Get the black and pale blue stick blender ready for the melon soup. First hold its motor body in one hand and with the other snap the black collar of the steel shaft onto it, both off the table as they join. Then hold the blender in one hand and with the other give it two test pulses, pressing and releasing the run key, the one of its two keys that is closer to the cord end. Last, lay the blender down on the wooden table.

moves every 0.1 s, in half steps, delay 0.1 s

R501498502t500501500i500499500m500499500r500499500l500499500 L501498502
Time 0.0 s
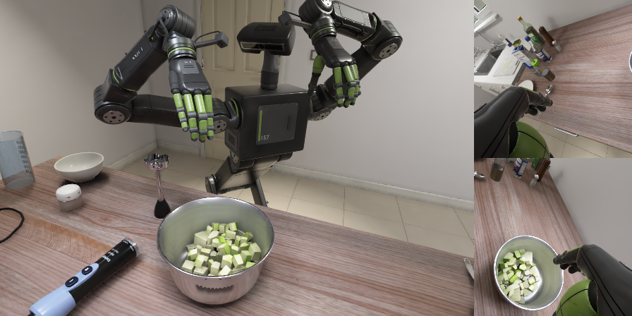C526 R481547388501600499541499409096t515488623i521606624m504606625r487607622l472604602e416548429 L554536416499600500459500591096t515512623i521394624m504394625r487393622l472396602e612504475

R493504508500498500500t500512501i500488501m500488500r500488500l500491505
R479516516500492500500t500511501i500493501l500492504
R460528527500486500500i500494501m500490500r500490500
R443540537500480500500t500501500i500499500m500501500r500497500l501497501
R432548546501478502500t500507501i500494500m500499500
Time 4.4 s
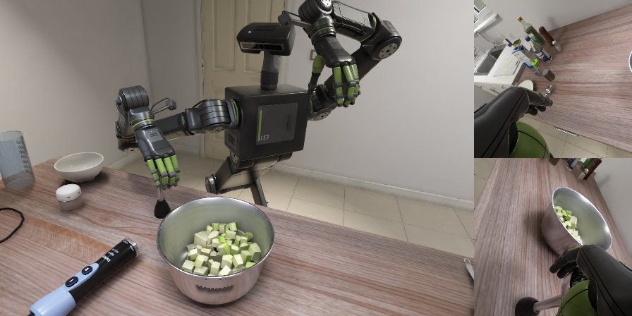C526 R453592409500600500569500428064t515507624i521585625m504586625r488587622l472587609e406591474 L554536416500600500459500591096t515512623i521394624m504394625r487393622l472396602e611504475

Rt500505500i500495500m500495500r500495500l500496500
Rt500505500i500495500m500495500r500495500l500495500
Rt500504500i500495500m500495500r500495500l500495500
Rt500504500i500495500m500495500r500495500l500495500
Rt500504500i500495500m500495500r500495500l500495500
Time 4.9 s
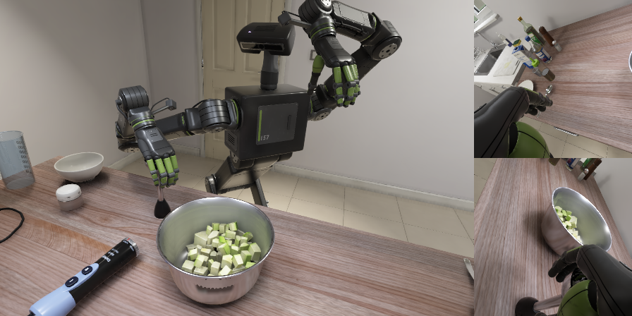C526 R453592409500600500569500428049t515514624i521578625m504578626r488580622l472579609e406591474 L554536416500600500459500591096t515512623i521394624m504394625r487393622l472396602e611504475

Rt500504500i500495500m500495500r500495500l500495500
Rt500504500i500495500m500495500r500495500l500495500
Rt500499500i500495500m500495500r500495500l500495500
Ri500495500m500495500r500500499l500495500
Ri500495500m500495500r500502500l500495500
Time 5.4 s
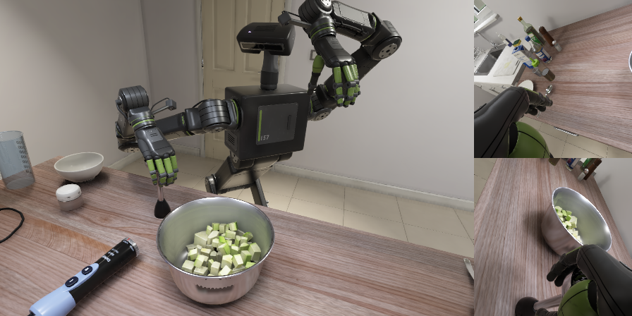C526 R453592409500600500569500428038t515517624i521570625m504571625r488572622l472571609e406591474 L554536416500600500459500591096t515512623i521394624m504394625r487393622l472396602e611504475

Ri500495500m500495500l500495500
Ri500495500m500495500l501495500
Ri500495500m500495500l501494500
Ri500495500m500494500l500495500
Ri500495500m500494500l500495500
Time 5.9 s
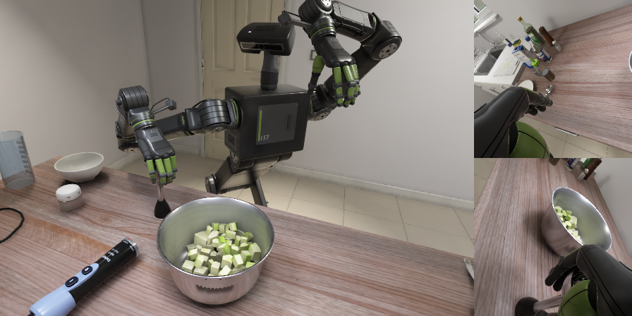C526 R453592409500600500569500428032t515516624i521562625m504563626r488575622l473563609e406591474 L554536416500600500459500591096t515512623i521394624m504394625r487393622l472396602e611504475

Ri500495500m500500499l500495500
Ri500495500m500502500l500495500
Ri500495500l500495500
Ri500494500l500495500
Rt500504500i500497500m500499500l500499500
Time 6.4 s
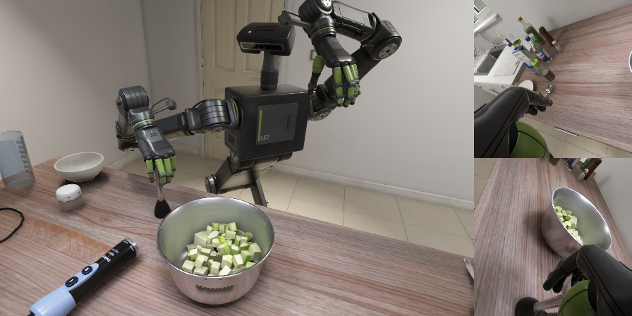C526 R453592409500600500569500428028t515516624i521555626m504562626r488575622l472555609e406591474 L554536416500600500459500591096t515512623i521394624m504394625r487393622l472396602e611504475

Rt501519497i500493497m500495498r500498500l501500500
Rt502534491i499487493m500491496r500496499
Rt504540485i499483490m500489495r500494499l501499499
Rt501520493i499491495m500493497r500495499l501496498
Rt500512497i499490497m500492498
